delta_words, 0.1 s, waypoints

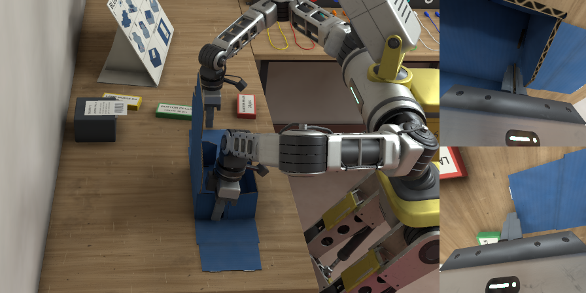R 29 1072 1679, 0 100 -1, 10 -1 -100, 0. L 50 1077 1283, -18 98 -2, 10 0 -99, 2. Base. Camera 1093, 3 57 82, 100 -5 0

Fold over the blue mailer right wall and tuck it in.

R left 2 down 5 away 7 tipaway 0 L left 2 down 8 near 1 tipaway 0 close 2 B499500500
